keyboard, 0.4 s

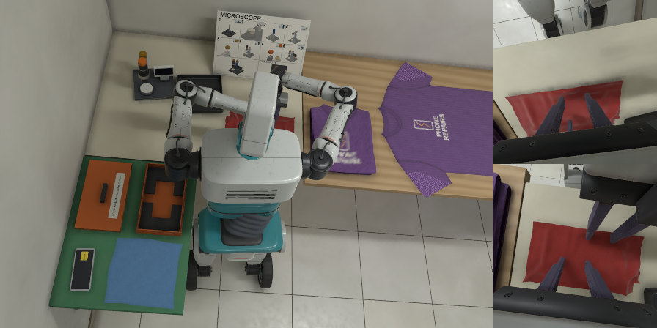R 277 1749 1155, -1 97 -23, -100 0 8, 50. L 216 1748 1081, 1 98 21, -100 -1 7, 50. Base. Camera 1789, 9 88 47, 99 -10 0

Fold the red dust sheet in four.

R> a21 f3 w21 L> d22 f3
